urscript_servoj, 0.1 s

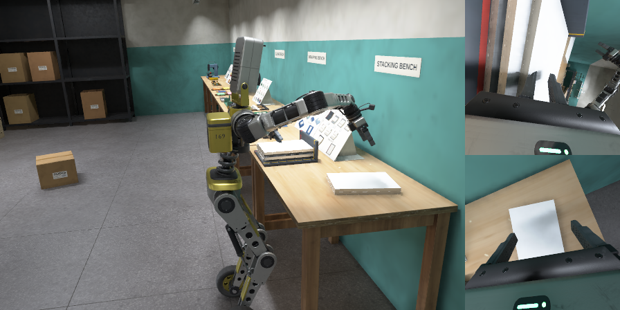R joints 118 26 -118 81 -92 69 -118, 606 -176 240, 48 -15 -86, -16 -98 9, 108. L joints -16 55 33 79 117 -96 -8, 342 452 94, 35 -81 -47, 2 -50 87, 24. Torso joints 403. Base. Camera -162 -1706 700, 9 95 -30, 99 -10 -4
servoj([2.0557, 0.4603, -2.0520, 1.4160, -1.6074, 1.2102, -2.0570]) # right
rq_move(4) # right
servoj([-0.2832, 0.9627, 0.5774, 1.3820, 2.0418, -1.6739, -0.1343]) # left
rq_move(199) # left
set_torso([0.403])
set_base([0.000, 0.000, 0.0000])

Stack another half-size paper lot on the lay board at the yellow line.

servoj([2.0574, 0.4628, -2.0516, 1.4181, -1.6071, 1.2106, -2.0571]) # right
servoj([-0.3148, 0.9717, 0.6077, 1.4402, 2.0056, -1.6496, -0.1166]) # left
rq_move(181) # left
